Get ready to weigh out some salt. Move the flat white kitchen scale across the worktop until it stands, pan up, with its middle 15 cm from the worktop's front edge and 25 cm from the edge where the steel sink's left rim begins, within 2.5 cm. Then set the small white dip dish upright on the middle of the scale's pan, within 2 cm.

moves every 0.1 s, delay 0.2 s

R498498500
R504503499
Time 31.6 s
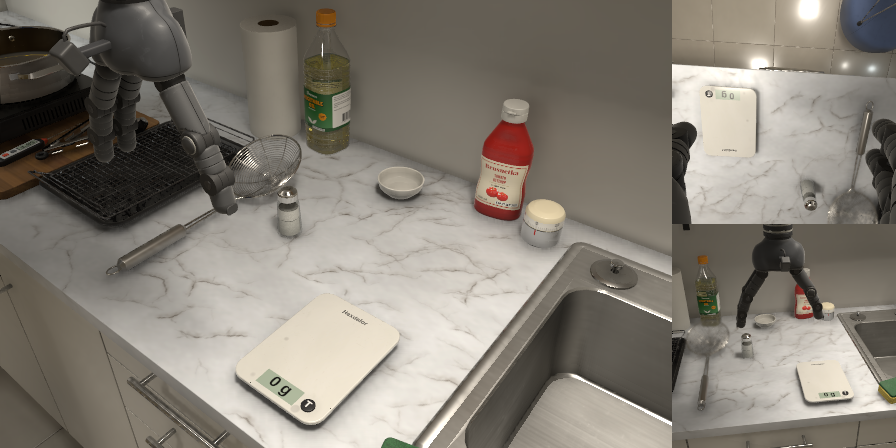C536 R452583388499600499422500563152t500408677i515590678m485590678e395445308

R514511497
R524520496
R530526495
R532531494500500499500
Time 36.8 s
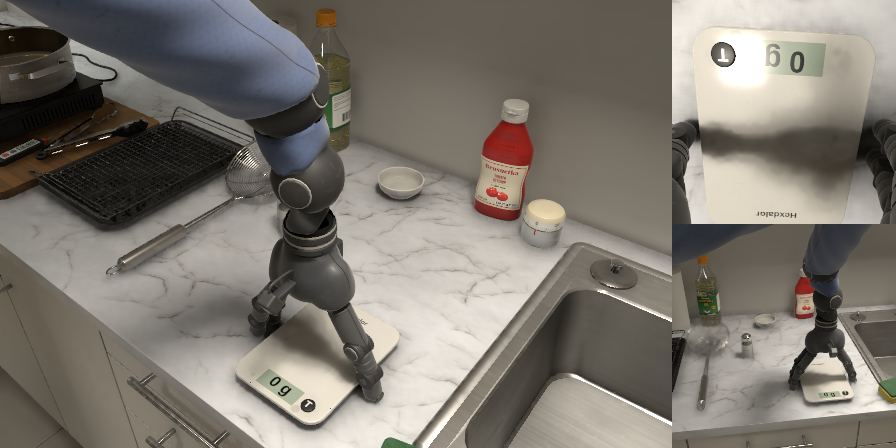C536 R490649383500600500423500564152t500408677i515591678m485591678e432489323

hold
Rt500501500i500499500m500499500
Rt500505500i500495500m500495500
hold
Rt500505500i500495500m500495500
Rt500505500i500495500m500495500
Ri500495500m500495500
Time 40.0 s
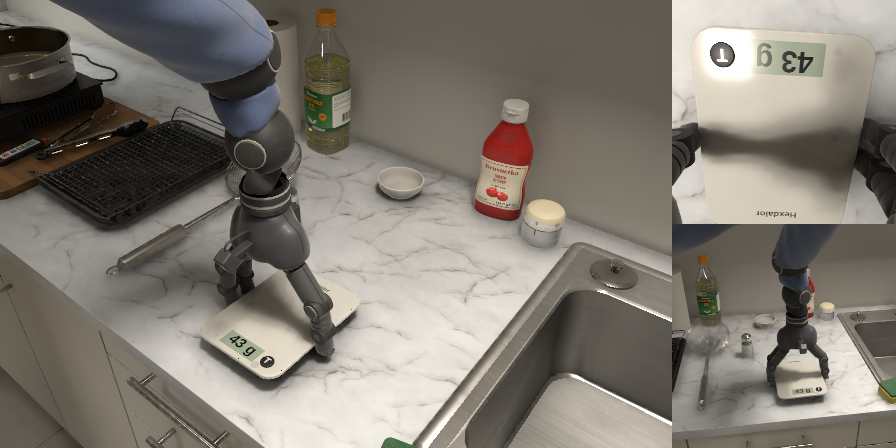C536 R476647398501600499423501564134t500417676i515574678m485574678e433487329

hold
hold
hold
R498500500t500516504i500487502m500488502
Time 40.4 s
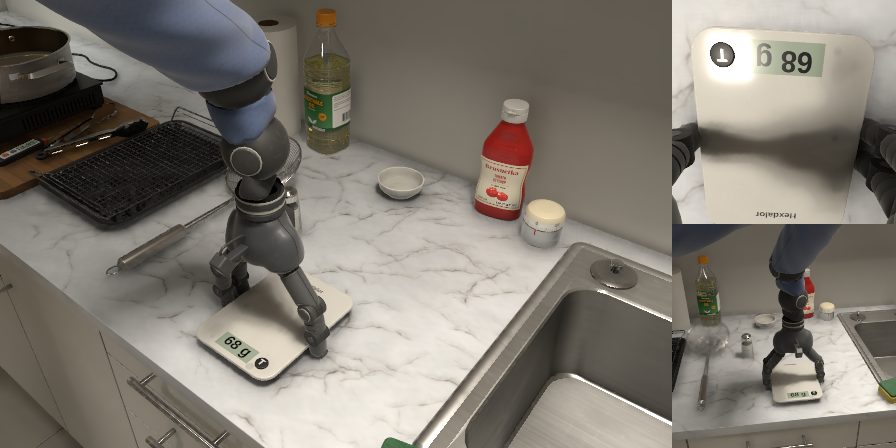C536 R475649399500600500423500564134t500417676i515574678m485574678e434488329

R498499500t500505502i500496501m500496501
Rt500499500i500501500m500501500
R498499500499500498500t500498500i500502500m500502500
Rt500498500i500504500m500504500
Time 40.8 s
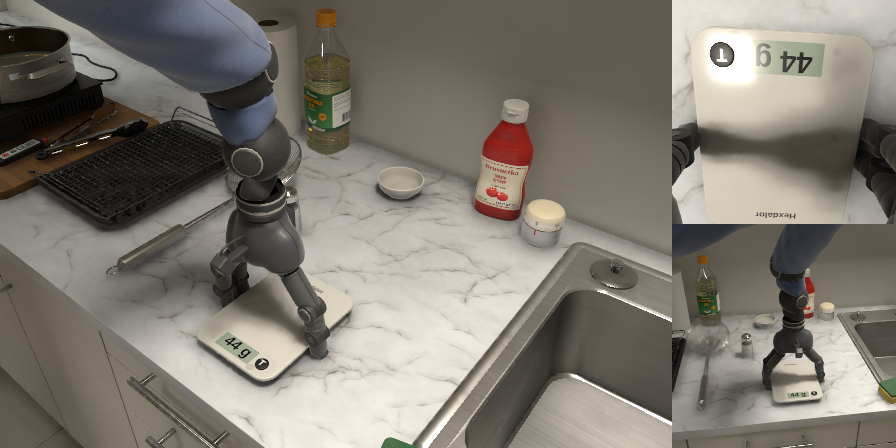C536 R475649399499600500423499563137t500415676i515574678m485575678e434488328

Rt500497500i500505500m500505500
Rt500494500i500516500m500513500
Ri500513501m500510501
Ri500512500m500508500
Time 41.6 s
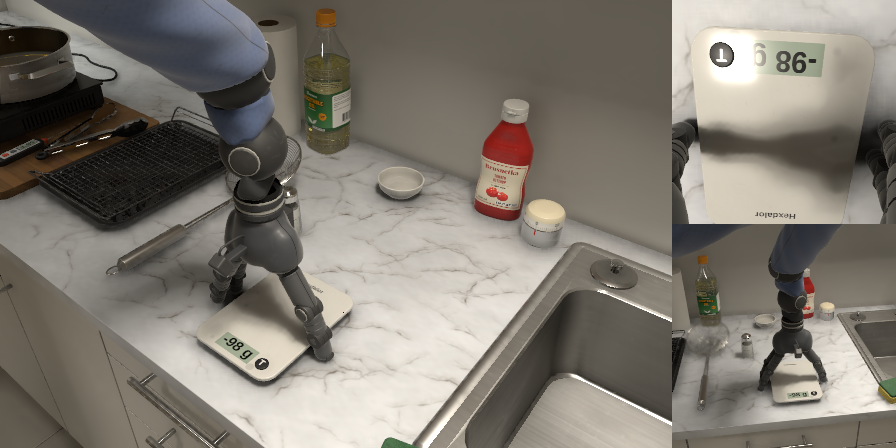C536 R475649399501600500423501563152t500409677i515594678m485590678e434488329

R504466510t500508499i500490499m500490499e496484506
R507461517t500493499i500490499m500489499e496480511
R514460525502500498500t500491500i500489500m500489500e498482514
R519464532504500497500i500489500m500488500
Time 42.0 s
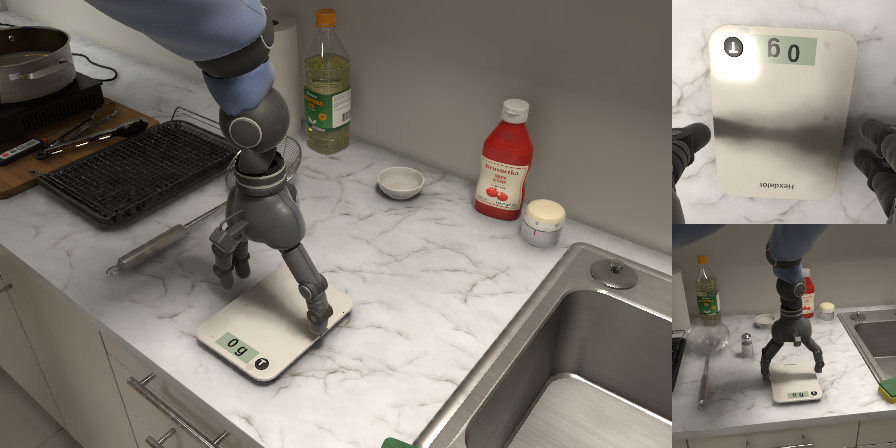C536 R477637403501600500423501563132t500420677i515576678m485573678e431481330

R522470537504500496500i500490500m500494500
R523476540504500496500i500496500m500495500
R525480542505500496500t500503500i500501500m500499500
R526483543505500496500t500511501i500498500m500495500
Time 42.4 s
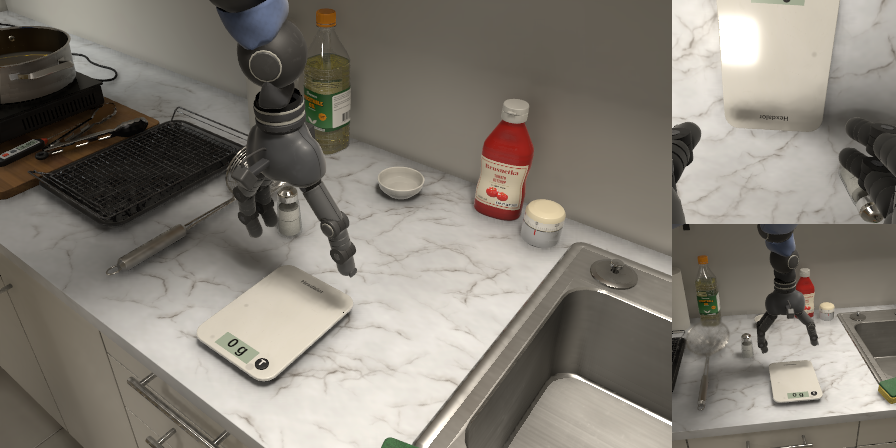C536 R486625418506600505423501564129t500412677i515564678m485563678e431475337

R526487543505500496500t500508500m500499500
R526491544505500495500t500513499
R526494544506500495500t500515499
R526496544506499495500t500508500i500498500m500499500
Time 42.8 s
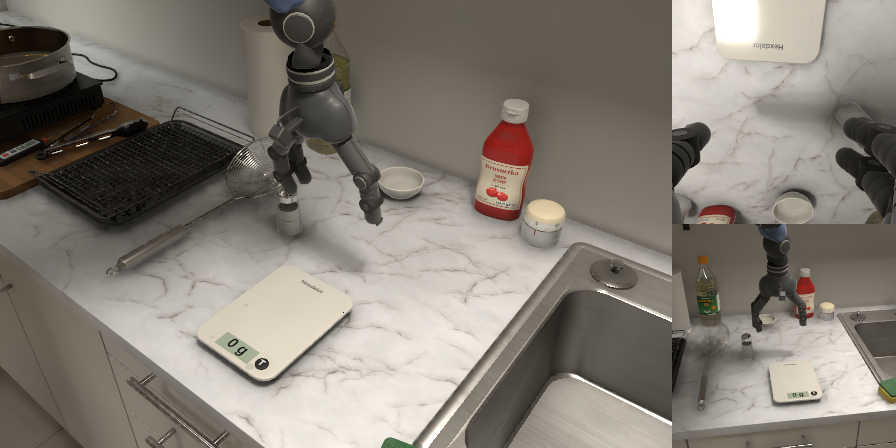C536 R498620437511599512423501564116t500423677i515562678m485561678e434475350

R527500544505499495500t500507501i500493500m500494500
R527502545505500495500t500502500i500499500m500501500
R527506544506500495500t500503500i500499500m500500501
R527509543506500495500t500502499i500503500m500503500
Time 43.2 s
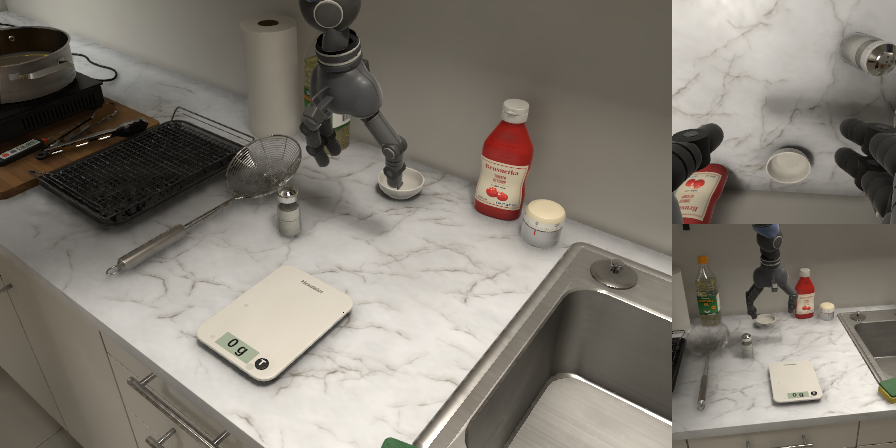C536 R509620456516597518423501563101t500434677i515558678m485558678e438478364

R526514541505500495500
R524518539505500496500
R520522533m500501500
R515524524502500498500i500501500
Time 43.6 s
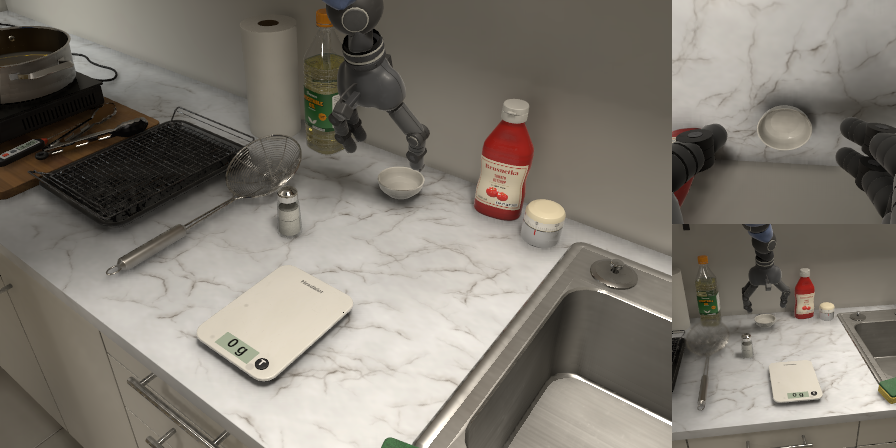C536 R520626475521595524423500563102t500437676i515561678m485561678e441486379

R509523515
R504520506
R500511501
hold
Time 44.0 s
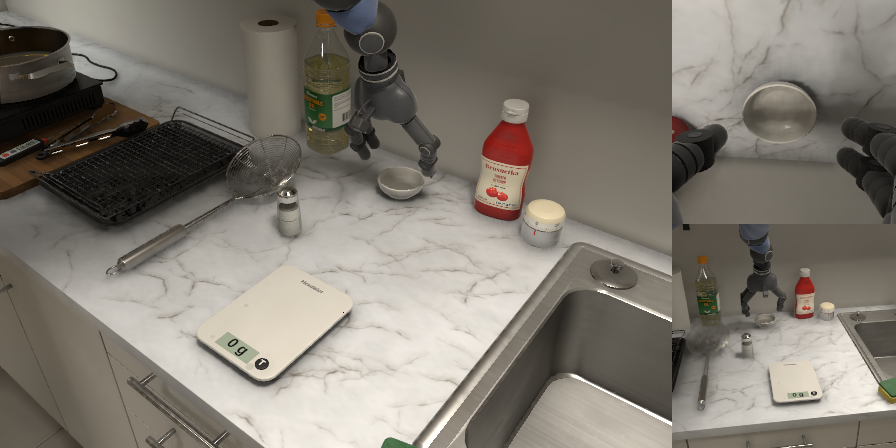C536 R525637483522594526423500563102t500437676i515561678m485562678e443494389

hold
hold
R499499500
R499501499
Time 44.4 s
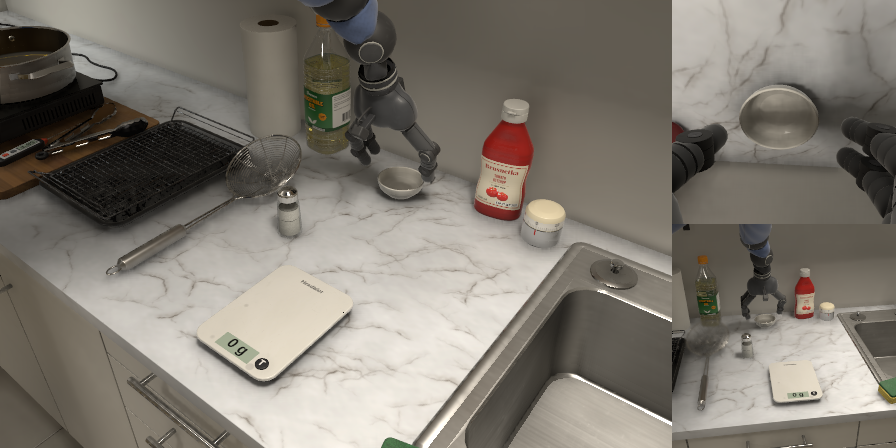C536 R525638483522594526422501563102t500437676i515561678m485562678e444495389

R499502498
R499503498
R499503498
R498503498
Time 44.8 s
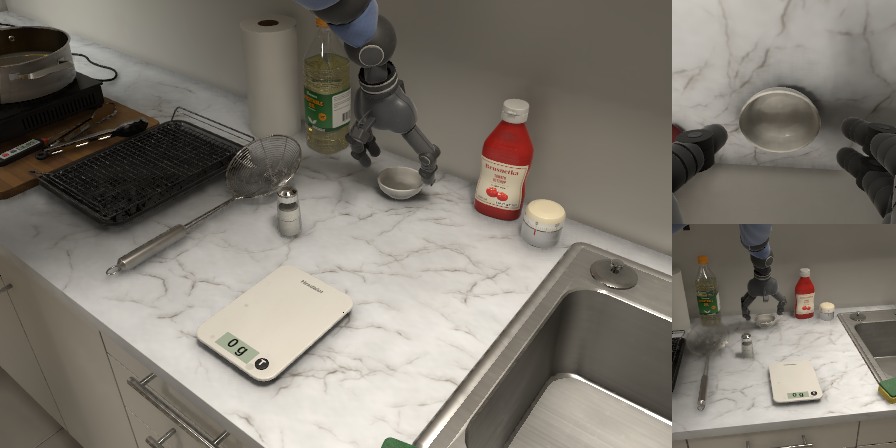C536 R525639482522594526423501563102t500437676i515561678m485562678e444496389

R498503499
R498504499
R499504499
R499504499
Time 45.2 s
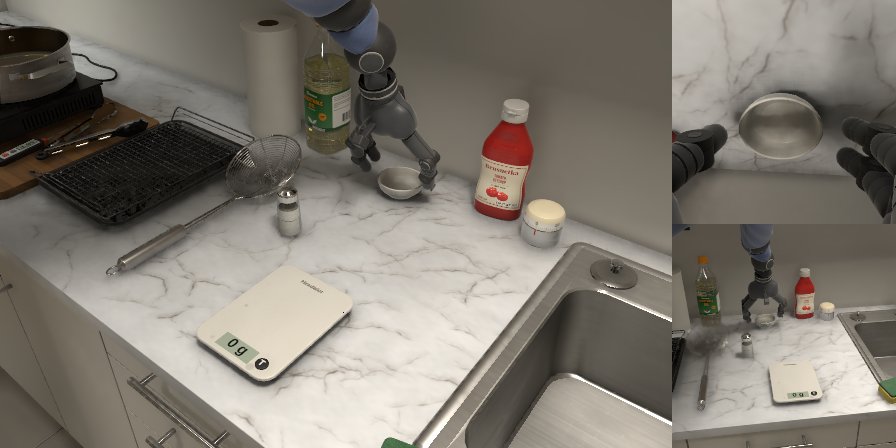C536 R525642482522594526423501563102t500437676i515561678m485562678e444497389

R498504500
R498504500
R499504500
R499503500e501508507
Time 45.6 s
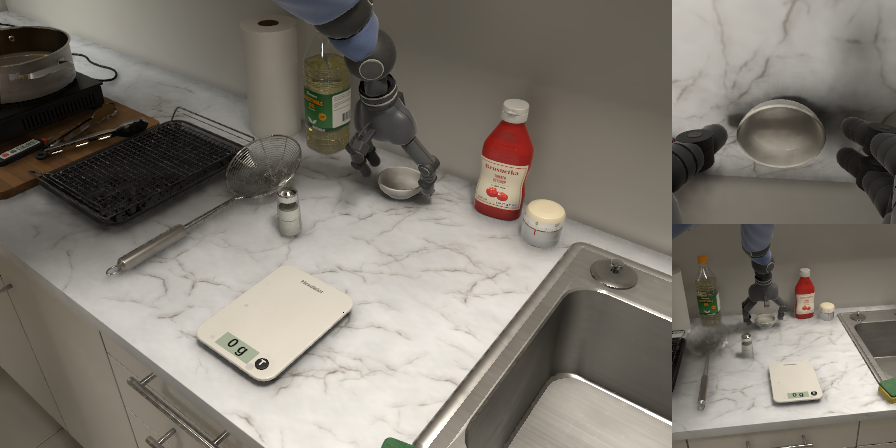C536 R525644482522594526423501563102t500437676i515561678m485562678e445499390

R498503500e500505509
R498503500e500505510
R498503500e500505510
Re500505509
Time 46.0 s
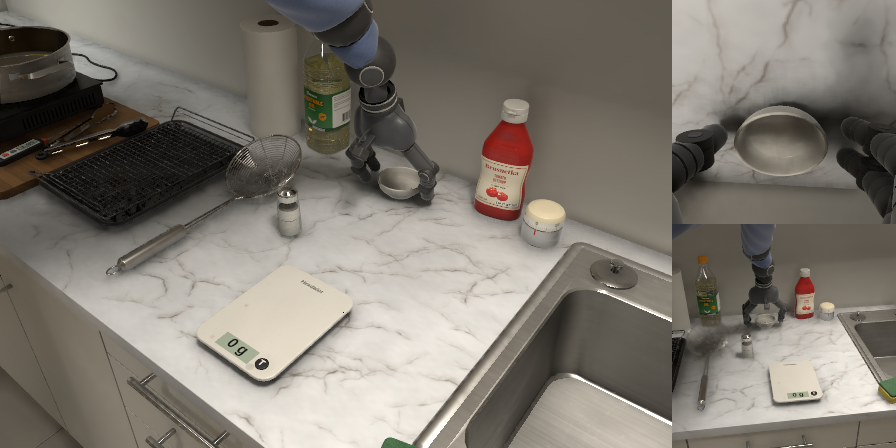C536 R525647482522594526423501563102t500437676i515561678m485562678e444499392

hold
hold
hold
hold
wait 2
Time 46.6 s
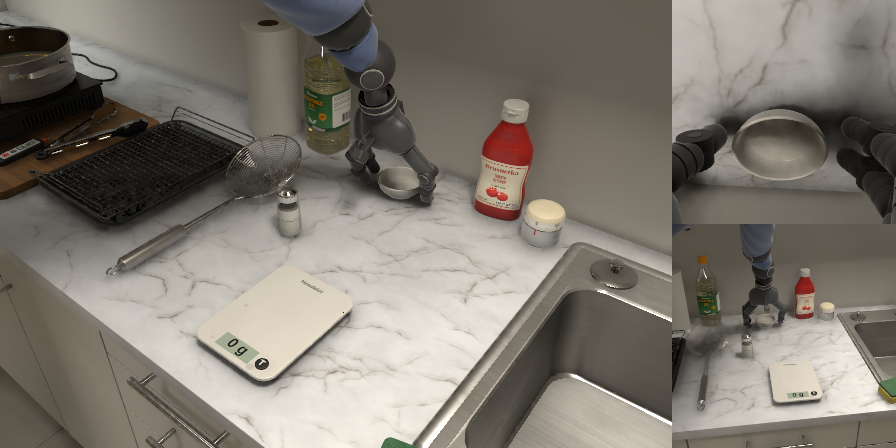C536 R525647481522594526423500563102t500437676i515562678m485562678e444499393

hold
R499498500t500506500i500495500m500495500
hold
Ri500495500m500495500
Ri500495500m500495500
Ri500495500m500495500
Rt500501500i500495500m500495500
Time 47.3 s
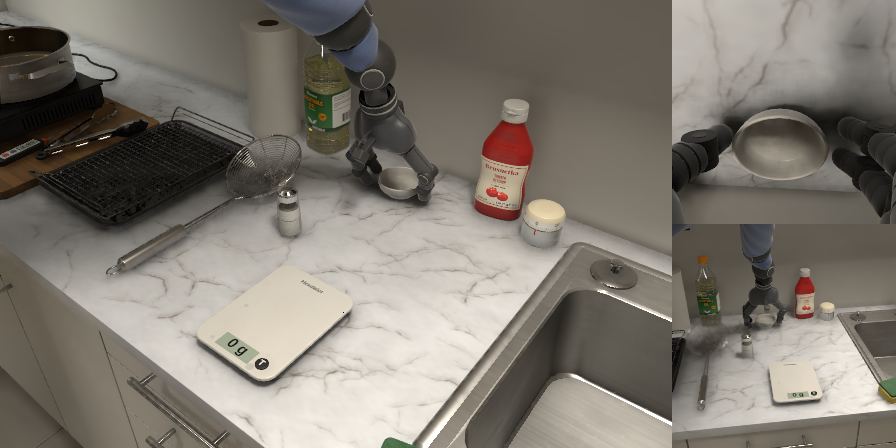C536 R525647482522594526423500563092t500442676i515557678m485556678e444499393

Rt500503500i500495500m500495500
Rt500504500i500495500m500495500
Rt500505500i500495500m500495500
Rt500505500i500495500m500495500
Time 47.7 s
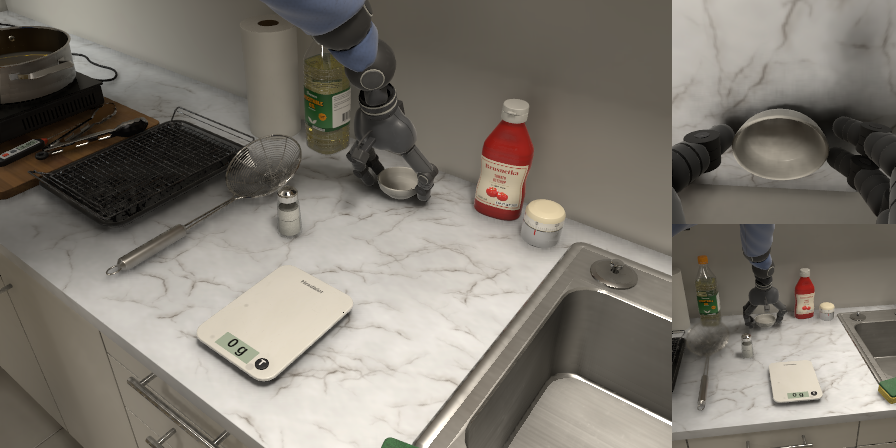C536 R525647481522594526423500563084t500445676i515552678m485550678e444499393

Rt500505500i500495500m500495500
Rt500500501i500495500m500499500
Rt500499500i500495500
Ri500495500
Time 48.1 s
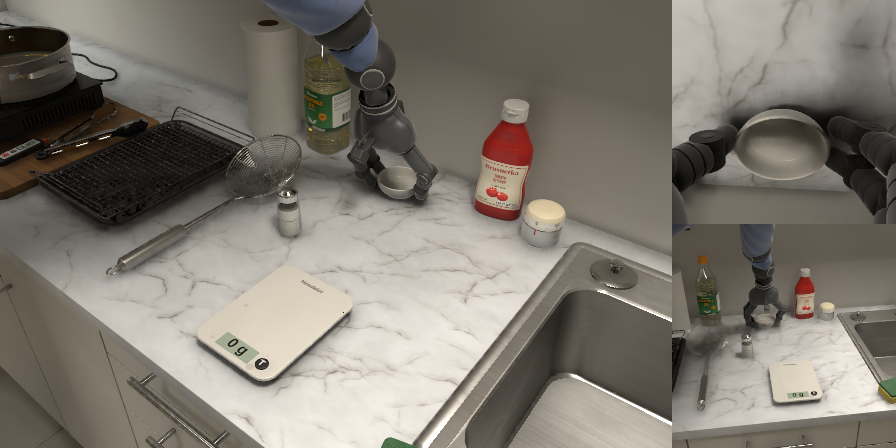C536 R525647482522594526423500563077t500448677i515547678m485547678e444499393

Ri500495500
Ri500495500
Rt500504500i500498500m500497500
Rt500508500i500496500m500494500
Rt500512499i500494499m500492499
Ri500493499
Rt500511499i500491499m500491499
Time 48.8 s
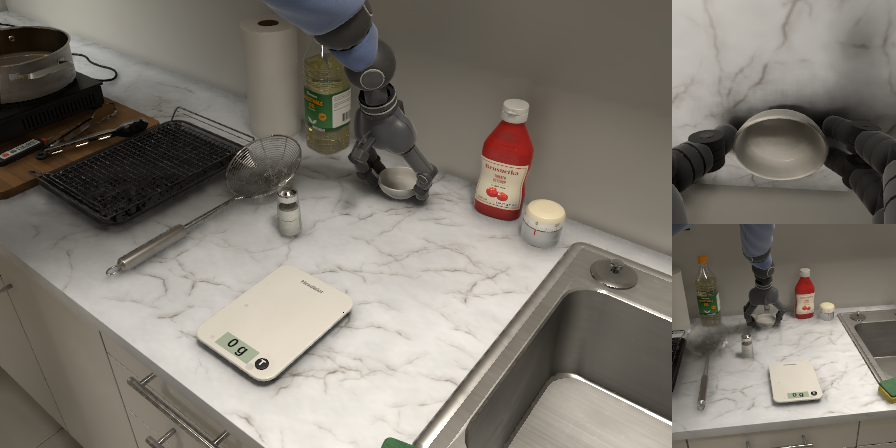C536 R525647481522594526423501563074t500449676i515544678m485546678e444499393

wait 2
R497490498
R496481496
R492473489
R485470480
R479469469
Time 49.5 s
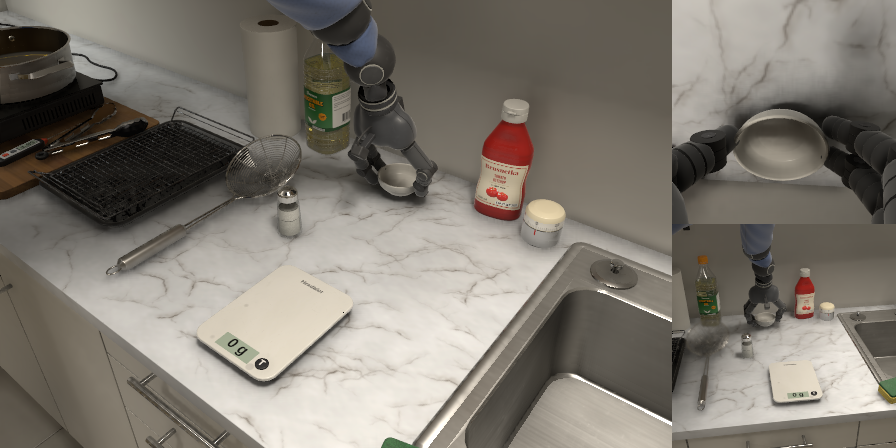C536 R525643480522594526423501563074t500449676i515544678m485546678e443494389

R474472461
R471478455
R470483454
R470487454500500501500
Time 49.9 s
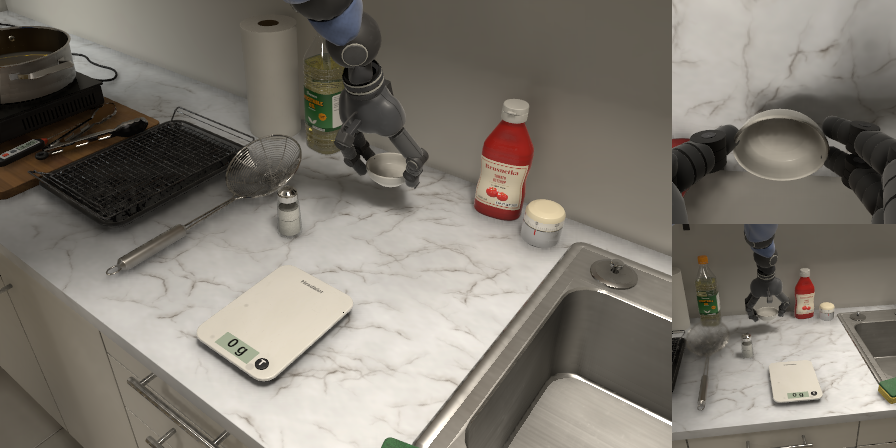C536 R516632466523594527423501563073t500449676i515544678m485546678e440484369

R469490453
R469493452
R469495452e487500450
R470497453e486502452
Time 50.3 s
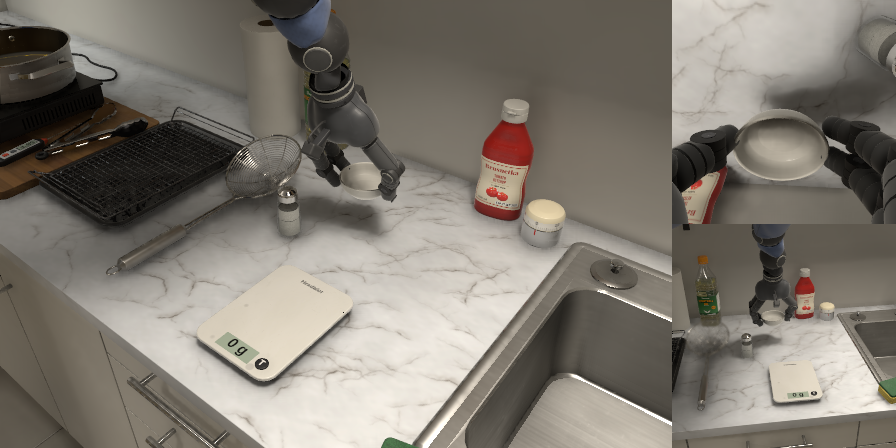C536 R504627447522594527422500563073t500449676i515544678m485546678e436480345

R470499455e485498460
R470503456e483485476
R471505456e483482481
R471508455e484492474
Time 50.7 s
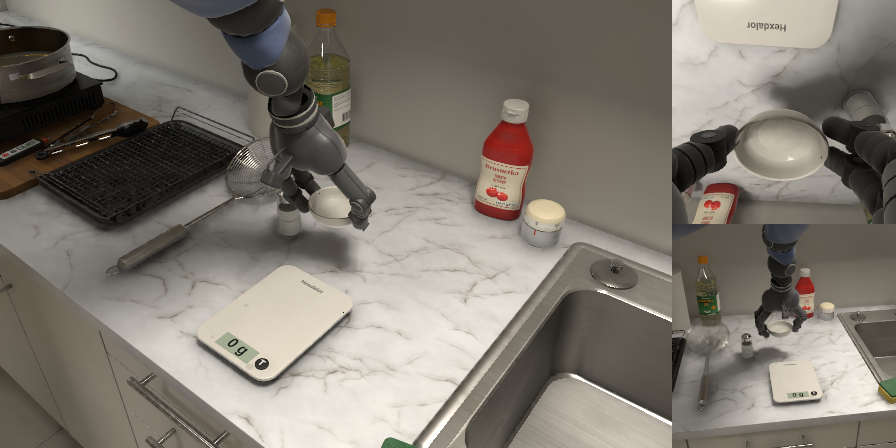C536 R493627427522594528422500563073t500449676i515544678m485546678e429477327

R471512455e485502468
R475516461e489507474
R480519470e495509483
R487519481
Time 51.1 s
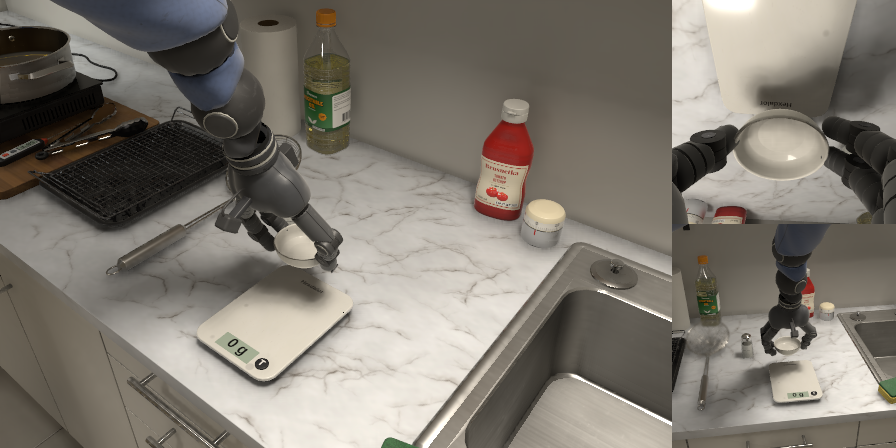C536 R482632408522594527422500563073t500449676i515544678m485546678e422475315

R492517491
R496510496
hold
hold
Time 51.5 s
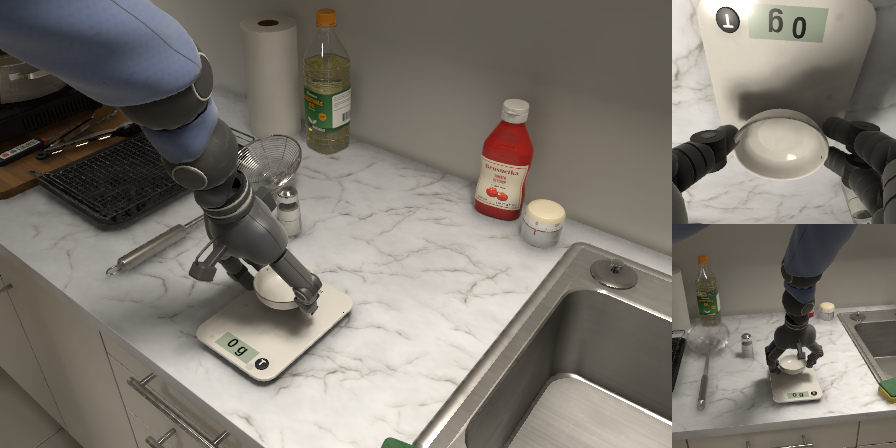C536 R478640401522594527422500563073t500449676i515544678m485546678e422478312

hold
hold
R499500500
R499503500
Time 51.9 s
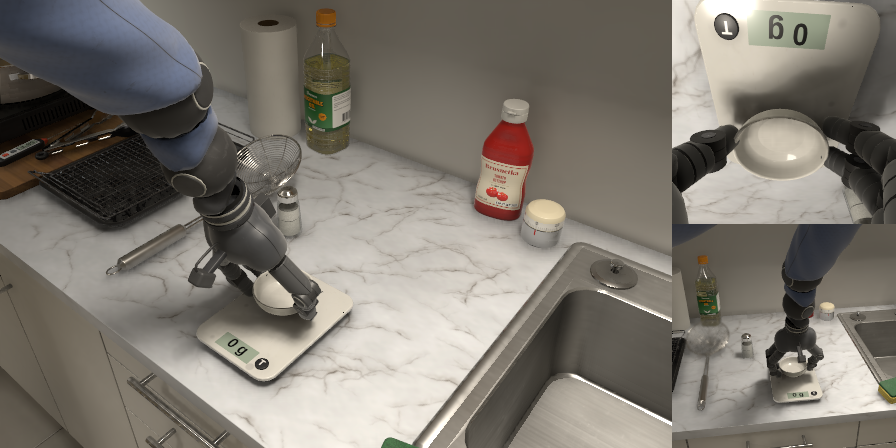C536 R477640401522594527422500563073t500449676i515544678m485546678e422478312

R499504500
R499504500
R498503500
R498503500
